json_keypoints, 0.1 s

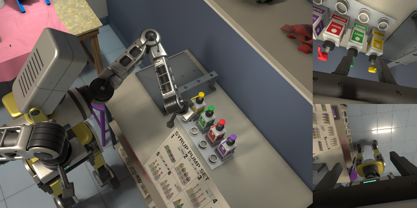R 340 -25 586, 0 0 -100, 0 -100 0, 110. L 252 546 209, 2 58 -81, -100 1 -2, 50. Base. Camera 642 -20 1302, -40 36 -84, 62 78 4
{"right": {"points": [340.5, -25.3, 706.4, 340.5, 39.9, 586.5, 340.4, -90.1, 586.3]}, "left": {"points": [249.2, 475.5, 306.7, 216.8, 546.1, 208.7, 287.2, 545.2, 210.2]}, "base": [0.0, 0.0, 0.000]}

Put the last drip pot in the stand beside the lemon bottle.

{"right": {"points": [340.3, -25.3, 706.5, 340.5, 39.9, 586.6, 340.3, -90.1, 586.4]}, "left": {"points": [268.1, 477.7, 367.6, 239.9, 545.4, 266.4, 310.0, 539.4, 267.2]}}
